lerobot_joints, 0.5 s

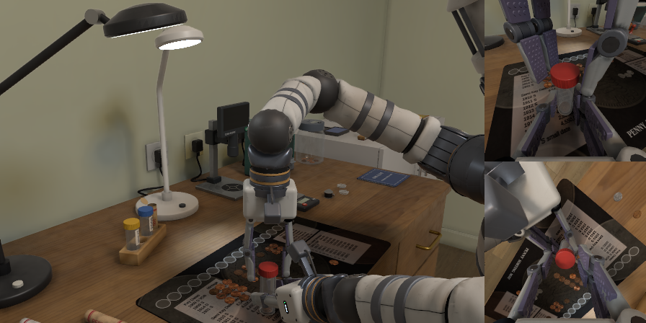R joints 143 29 68 94 115 82 -18, 451 -122 94, -1 0 -100, 97 -23 -1, 45. L joints 126 21 59 107 2 9 95, 451 -121 35, 27 -84 -47, -95 -31 0, 25. Torso joints 359. Camera 641 505 474, -21 -93 -29, -97 22 0
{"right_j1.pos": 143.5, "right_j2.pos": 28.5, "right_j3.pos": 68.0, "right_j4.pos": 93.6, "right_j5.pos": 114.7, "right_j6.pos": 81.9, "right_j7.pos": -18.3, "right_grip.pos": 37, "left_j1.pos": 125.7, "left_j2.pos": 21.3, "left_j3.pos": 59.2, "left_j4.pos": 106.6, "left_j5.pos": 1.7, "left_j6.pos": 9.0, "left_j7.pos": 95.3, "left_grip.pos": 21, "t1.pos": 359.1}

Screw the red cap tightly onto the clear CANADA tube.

{"right_j1.pos": 143.5, "right_j2.pos": 28.7, "right_j3.pos": 68.1, "right_j4.pos": 93.9, "right_j5.pos": 114.3, "right_j6.pos": 81.8, "right_j7.pos": -19.4, "right_grip.pos": 0, "left_j1.pos": 125.6, "left_j2.pos": 21.2, "left_j3.pos": 59.2, "left_j4.pos": 106.6, "left_j5.pos": 1.7, "left_j6.pos": 9.0, "left_j7.pos": 95.3, "left_grip.pos": 0, "t1.pos": 359.1}
